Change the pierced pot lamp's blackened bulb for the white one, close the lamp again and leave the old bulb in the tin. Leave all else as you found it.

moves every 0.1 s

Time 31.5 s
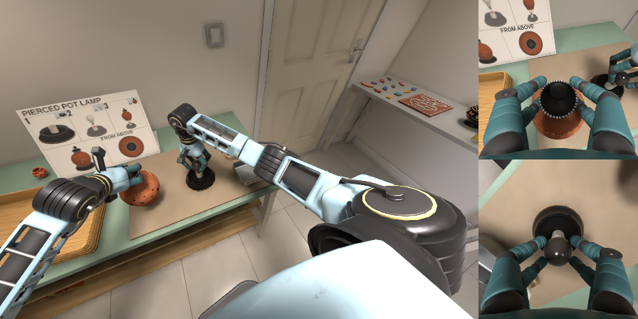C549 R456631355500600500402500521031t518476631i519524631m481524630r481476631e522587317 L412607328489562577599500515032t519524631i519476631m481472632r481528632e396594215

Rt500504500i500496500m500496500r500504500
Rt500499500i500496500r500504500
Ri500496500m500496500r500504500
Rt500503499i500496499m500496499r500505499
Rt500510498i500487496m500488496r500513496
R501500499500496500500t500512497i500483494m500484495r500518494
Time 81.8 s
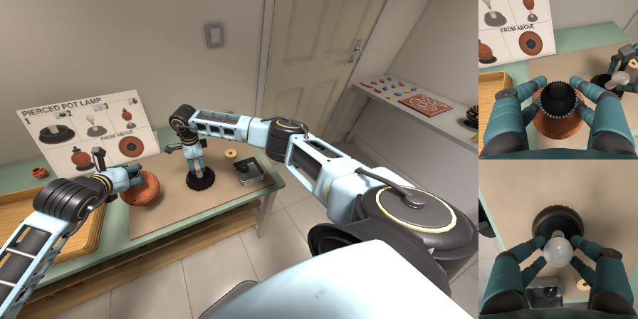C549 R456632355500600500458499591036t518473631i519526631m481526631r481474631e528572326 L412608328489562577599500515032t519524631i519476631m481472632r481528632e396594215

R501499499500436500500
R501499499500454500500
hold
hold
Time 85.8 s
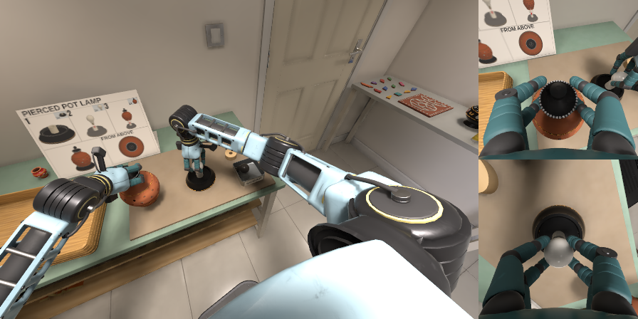C549 R456632355500600500481500402022t519481631i519520631m481520630r481481630e526582321 L412608328489562577599500515032t519524631i519476631m481472632r481528632e396594215

R502500498499570500500
R502500498499570500500
R501500498500570500500
R501500498500569500500
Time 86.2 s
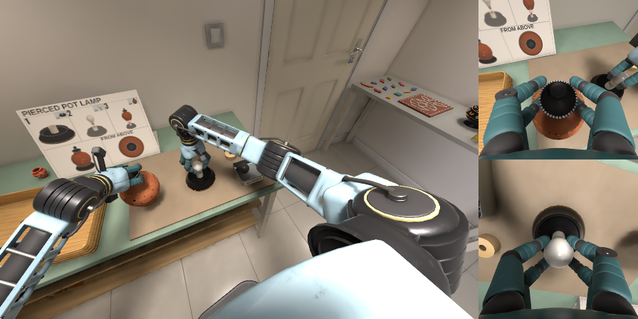C549 R456632355500600500415500447022t519481631i519520631m481520630r481481630e524584319 L412608328489562577599500515032t519524631i519476631m481472632r481528632e396595215

R501500498500567500500
R501500499500555500500
R501500499500542500500
R501500499500529500500e495505495
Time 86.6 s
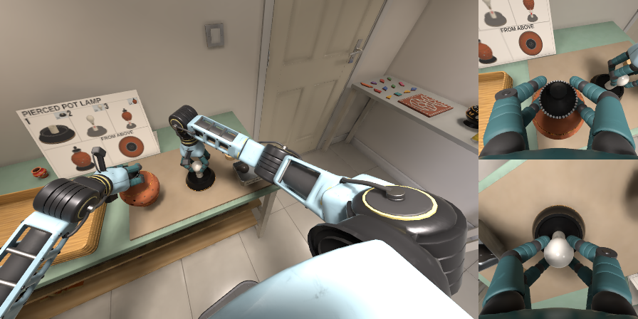C549 R456633355500600500400500506022t519481631i519519631m481521630r481482630e523586318 L412608328489562577599500515032t519524631i519476631m481472632r481528632e396595215

R501500499500520501500
R501500499500513501500
hold
hold
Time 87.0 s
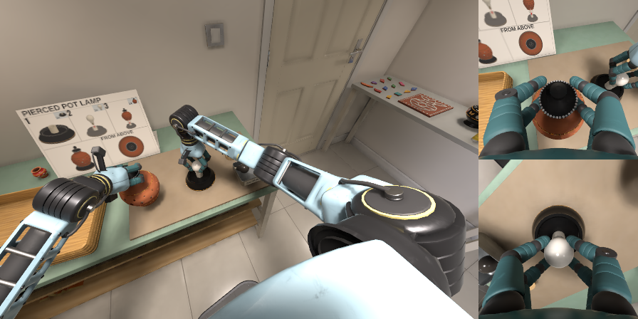C549 R456632355500600500402500519021t519481630i519519631m481521630r481483630e522588317 L412607328489562577599500515032t519524631i519476631m481472632r481528632e396594215

hold
hold
R501500499500507500500
R501500499500512500500
R501500499500512500500
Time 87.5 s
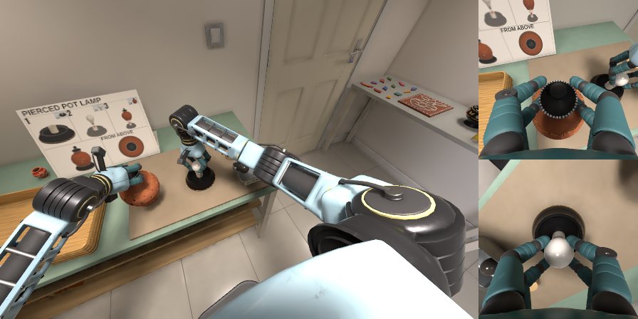C549 R456632355500600500403500525021t519481630i519519631m481521630r481483630e522588317 L412607328489562577599500515032t519524631i519476631m481472632r481528632e396594215

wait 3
Rt500512496i501482493m501482494r501515494
Rt500504499i500494498m500494498r500505498
Rt500499500i500501500m500501500r500499500
Rt500497500i500503500m500503500r500497500
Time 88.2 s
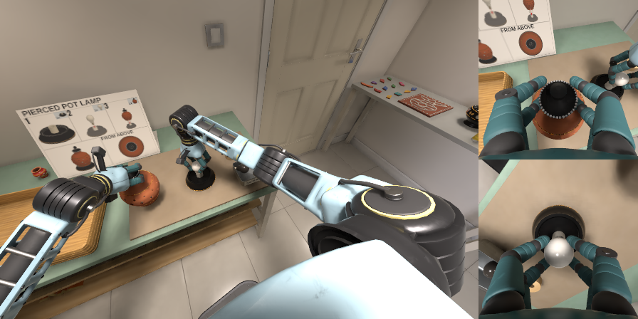C549 R456632355500600500404500528024t519480631i519520631m481522631r481482630e522588317 L412607328489562577599500515032t519524631i519476631m481472632r481528632e396594215

Rt500495500i500505500m500505500r500495500
Rt499487500i500513500m500513500r500485501
Rt499487500i500514500m500513500r500483501
Rt500492500i500510500m500507500r500487501
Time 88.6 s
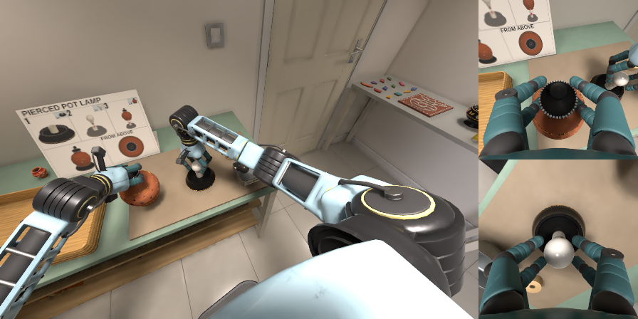C549 R456633355500600499405500530045t519469631i519531631m481532631r481471631e522588316 L412607328489562577599500515032t519524631i519476631m481472632r481528632e396594215

Rt500498500i500503500r500495500
Rm500499500r500501500
R501496498r500502500
R501484498i500499500
